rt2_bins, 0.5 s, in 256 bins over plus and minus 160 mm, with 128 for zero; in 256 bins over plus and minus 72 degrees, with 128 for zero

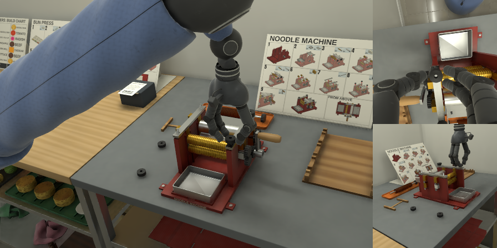R 338 -791 188, 0 0 -100, 69 73 0, 33, tips 0 -28 177, 15 26 178, -15 28 178. Base. Camera -506 -666 760, 85 -1 -52, -7 -99 -11

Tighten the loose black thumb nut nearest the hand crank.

0 130 127 128 127 128 222 201 128 128 128 128 128 128 128 128 128 128 128 128
